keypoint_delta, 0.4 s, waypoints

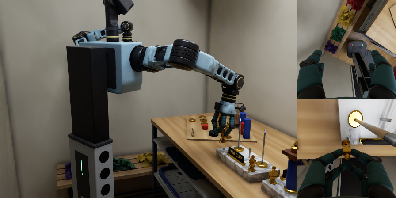R 301 415 1125, -21 97 -9, 29 -3 -96, 14, tips 19 -14 129, 19 16 131, -19 4 130, -19 -4 130. L -132 192 1774, 0 100 0, 73 0 -68, 112, tips 19 66 131, 19 -66 131, -19 -66 131, -19 66 131. Base. Camera 534, 0 23 97, 100 1 0

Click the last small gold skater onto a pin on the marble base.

R502510492507500485499500513t499533479i500451453m500457452r500543454 L500500500500500500500500500 B500500500
